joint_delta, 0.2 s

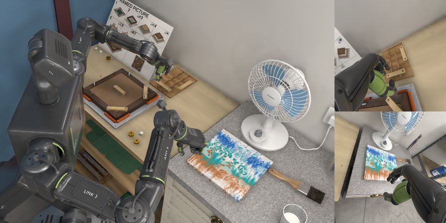R joints 93 30 -74 108 66 -85 56, 492 -38 227, 0 0 -100, 94 34 0, 33, tips 15 23 124, 23 71 125, 6 71 125, -10 40 66, -21 39 60. L joints 83 92 -87 117 52 -80 88, 403 508 106, 5 -3 -100, -54 -84 0, 18, tips 16 -23 107, 17 -67 108, 6 -44 74, -10 -40 66, -21 -39 59. Torso joints 383. Base. Camera 341 -831 1191, 5 71 -70, 100 1 8

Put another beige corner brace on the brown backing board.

R500500500500500500500501t500499500i500501500m500501500r500500500l499500500 L492426508432490413623499t500499498i500502498m500500500r500500501l500500500 B500500500
